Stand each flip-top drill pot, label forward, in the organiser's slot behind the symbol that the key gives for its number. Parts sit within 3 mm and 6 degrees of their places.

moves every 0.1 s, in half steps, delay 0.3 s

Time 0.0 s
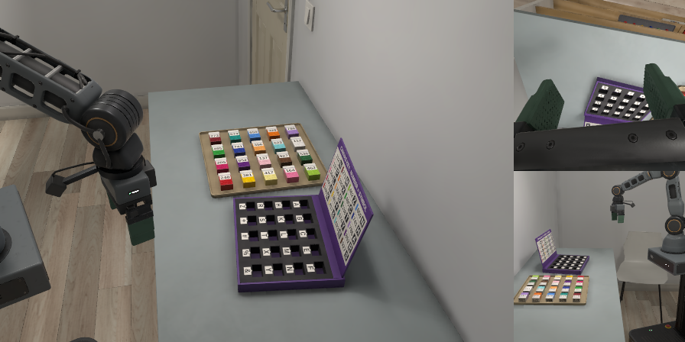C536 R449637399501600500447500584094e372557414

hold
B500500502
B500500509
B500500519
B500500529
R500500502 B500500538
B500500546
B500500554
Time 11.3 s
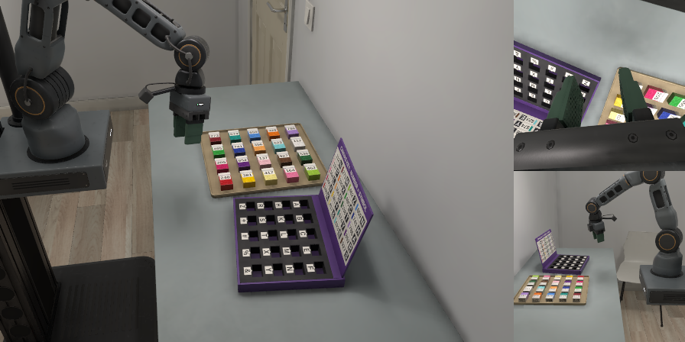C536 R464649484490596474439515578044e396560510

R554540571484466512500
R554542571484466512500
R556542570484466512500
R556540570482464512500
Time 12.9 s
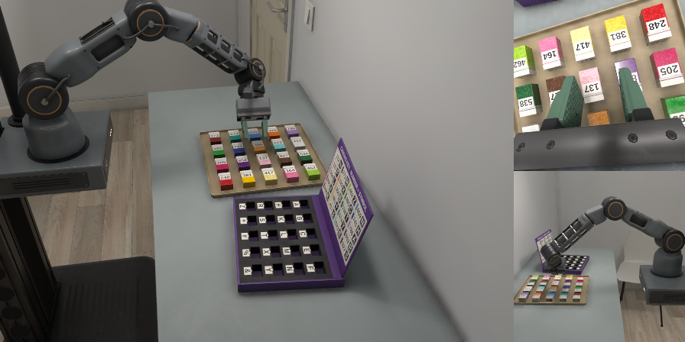C536 R503679534511569429401502486044e434597541

R500500500
hold
hold
hold
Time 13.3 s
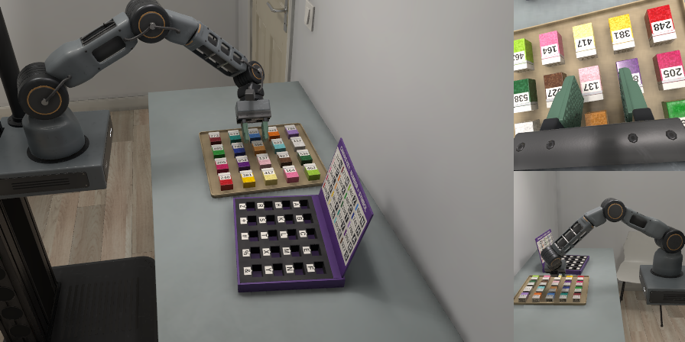C536 R503681534513568428402500482044e434598542

R502496500
R506492501
R515502503500498500500
R521524504498496500500
R521560504498496500500
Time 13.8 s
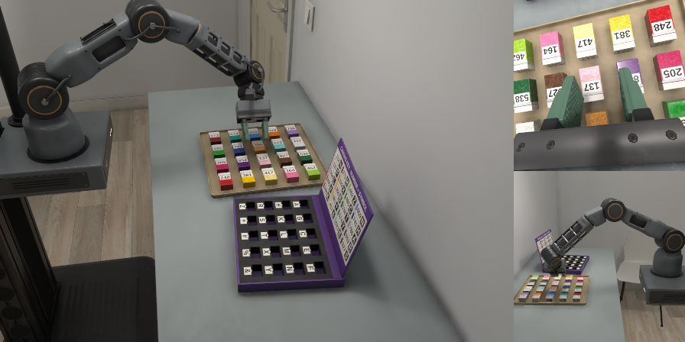C536 R504680534513568428402500482044e434598542

R517584503500496500500
R508570500
R504538499500498500486
R500512500
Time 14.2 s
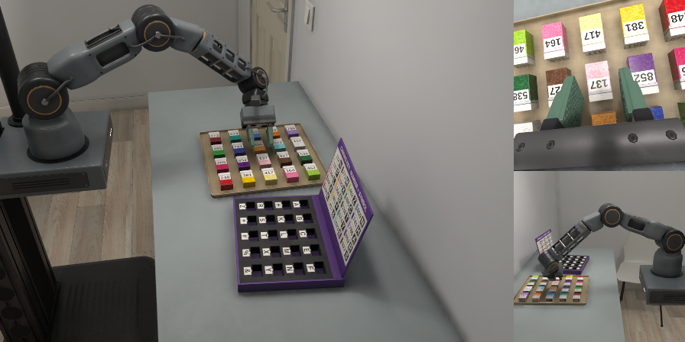C536 R507688535514568428402500480044e437604543

R500506502
hold
hold
hold
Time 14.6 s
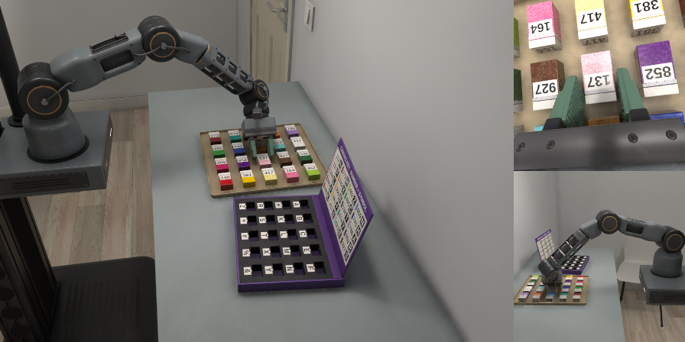C536 R508696535515568428402500479035e439611544

R500496500
R500488500504502497500
R500470498509508494500
R501456494514514489500
R501452485519520486500
R503458477523522483500
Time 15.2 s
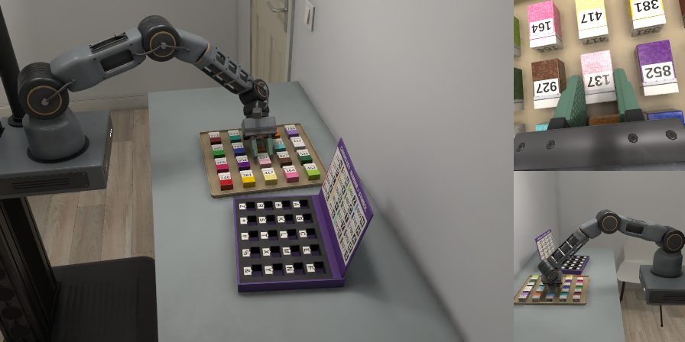C536 R508695535515568429402500479033e439610544

R506470462525524481500
R507480447526524480500
R508486433526524480500
R510486422526524480500
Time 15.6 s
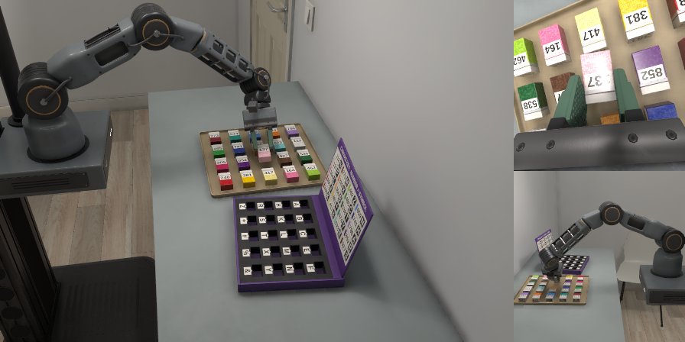C536 R509686532514576437401512493033e437600539

R513486414527524482500
R513486407525524483500
R515486405525524481500
R515488405525524481500
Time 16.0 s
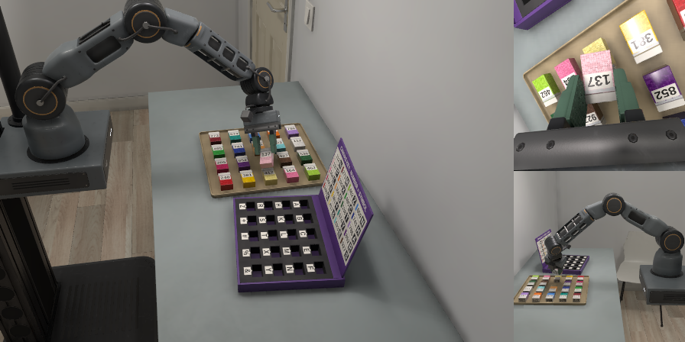C536 R511682519516585450404526514033e435592529

R515490405526526480500
R515492405526526480500
R515492405525524481500
R515494405525524481500
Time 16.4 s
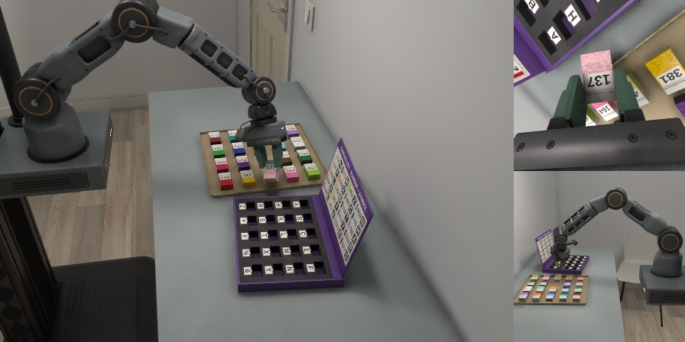C536 R514679499520591463413533536033e434588516

R515496405526524480500
R515498405526524480500
R515498405525524481500
R515500407525524481500
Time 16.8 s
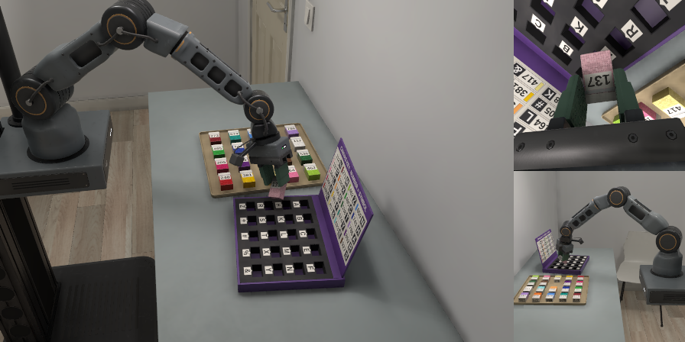C536 R517678479527593477426536557033e432587503

R515500407526524480500
R515502405526524478500
R515504407524524479500
R516504411525526481500
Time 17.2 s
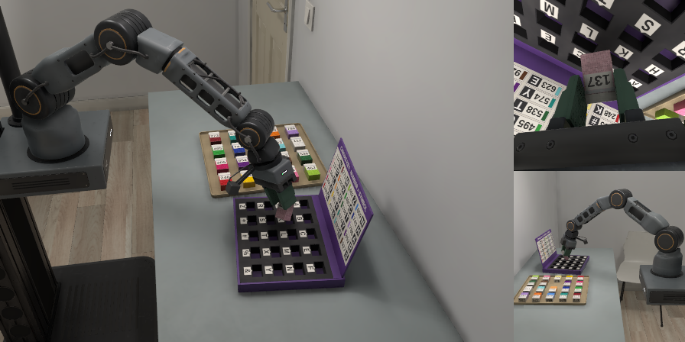C536 R520678459537592489443532575033e432592491

R514504419526526480500
R512506430526524480500
R513508446525524481500
R516510460525524481500
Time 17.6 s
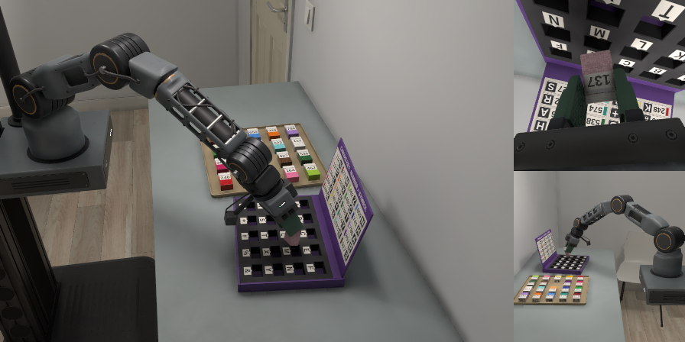C536 R524678440549587498462524589033e432601479

R517512474523522481500
R518514486521520483500
R515512495514514489500
R508508498509508494500
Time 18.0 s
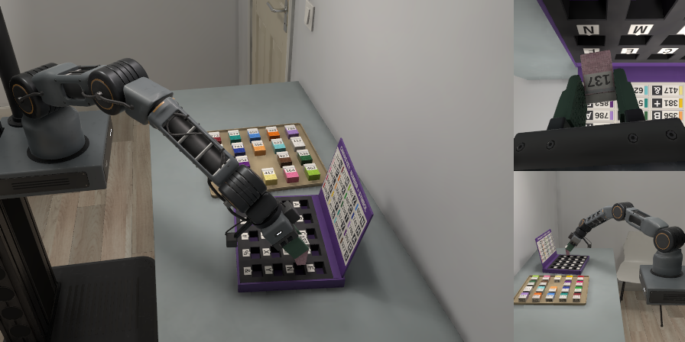C536 R527680428561579504481510598033e431610471

hold
R500500500
hold
hold
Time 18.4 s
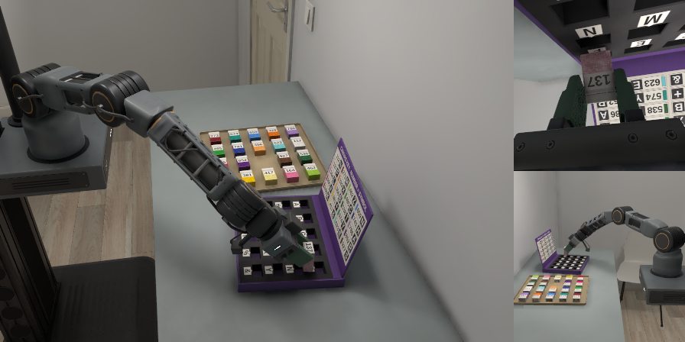C536 R530682426568573506492500600033e432615469

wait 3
R502500502
R508500500
R511502502
R511502502
R511502502498500498500
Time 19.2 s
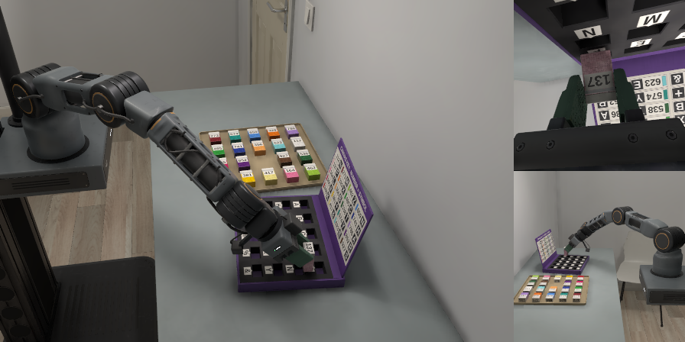C536 R530682426568573506492499600033e432616469

R513502501
R513500501
R511502502
R511502502
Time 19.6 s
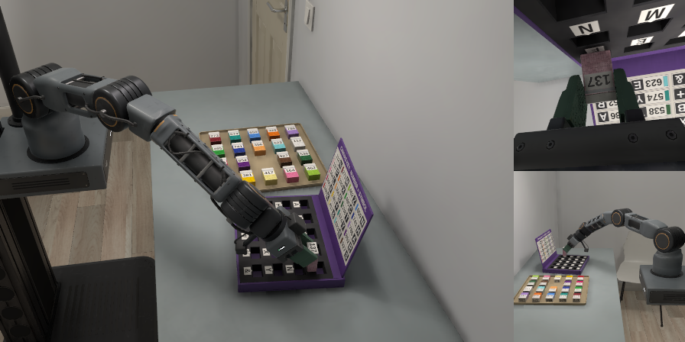C536 R532683426568573506492500600033e433618469

R513502501
R513502501
R510504500
R508502500
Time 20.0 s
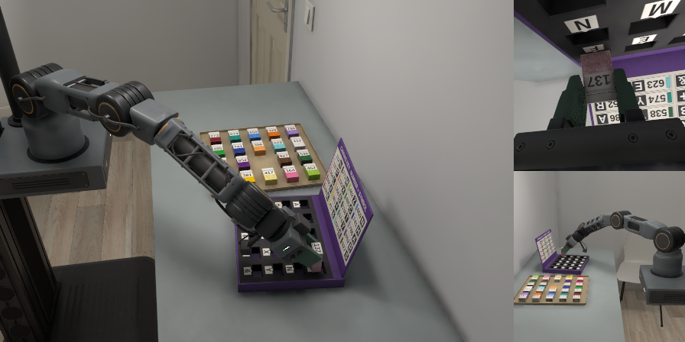C536 R534683426569572505492500600033e434622469

R506504501
R504506501
R500510500
R500510500
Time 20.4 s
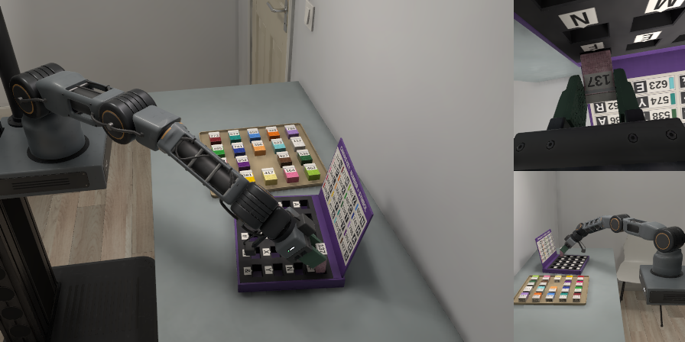C536 R537684427569573506492500600033e434626470

R500512500
R500512500
R500512500
R500512500
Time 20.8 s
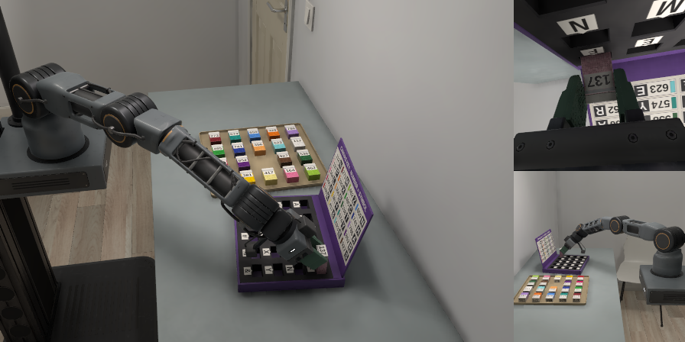C536 R537685427569573506492500600033e435629470

R500512500
R500510500
R500508500
hold
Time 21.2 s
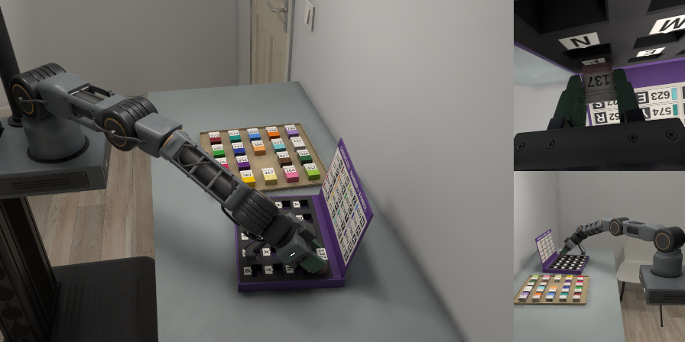C536 R537688427569573506492500600033e435631470

hold
hold
R500500500500500500510
hold
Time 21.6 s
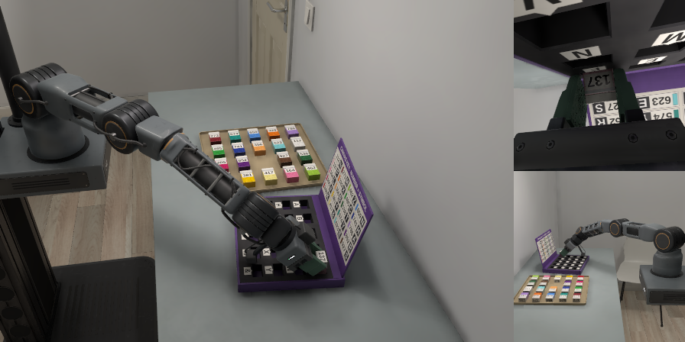C536 R537690427569572505492500600033e435632470

hold
hold
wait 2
R498498498
R494496499
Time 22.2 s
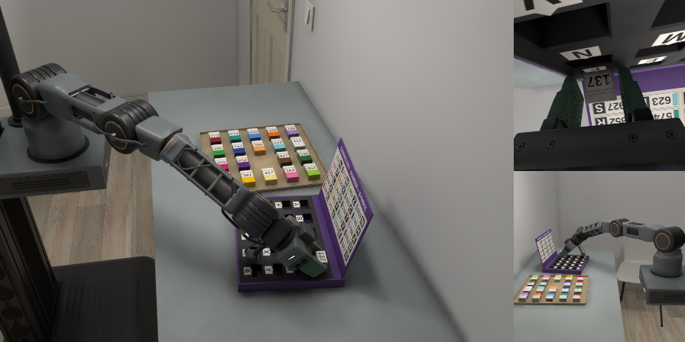C536 R537690427569572506492500600043e435632470

R485488499496498501500
R475478499493496504500
R468474505488490509500
R468480515483482516500
R470490533477478519500
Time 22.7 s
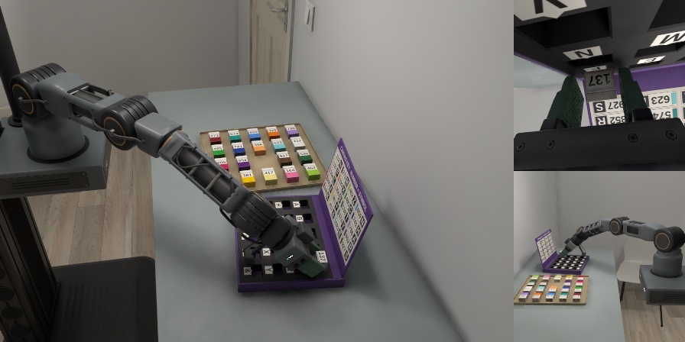C536 R536689426569573505491501600043e434628469

R468498554474476522500
R464500573474476522500
R461502586474476520500
R457502595474476520500
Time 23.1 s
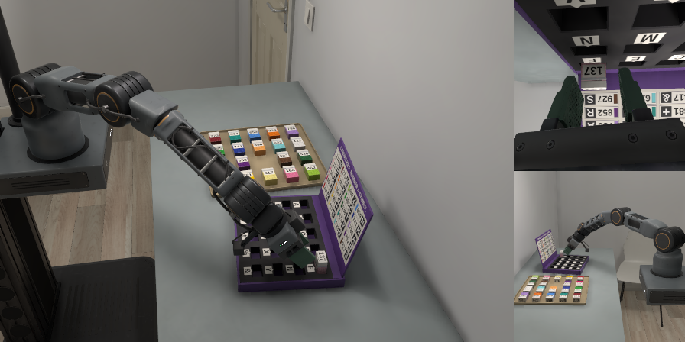C536 R529685430561579503480512597043e433615471

R453502598474476522500
R453502598476476521500
R455502597476476521500
R455502597474476522500
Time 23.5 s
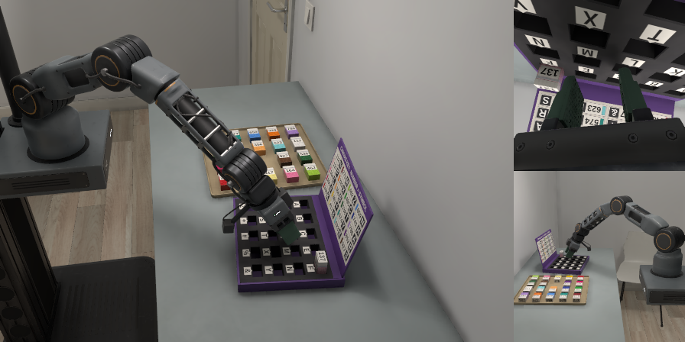C536 R521685447549587496461526588043e432598482

R455502597474476522500
R455502597475476519500
R455500597475476519500
R455500595474476522500
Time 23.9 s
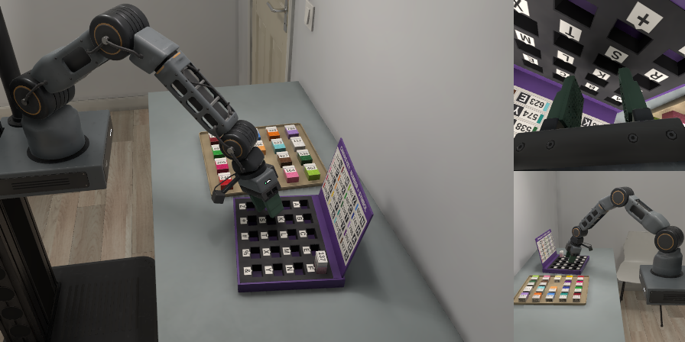C536 R511686467537592487442534574043e430587494

R457500595474476522500
R457500595474476522500
R457500595474476520500
R457500595474476520500
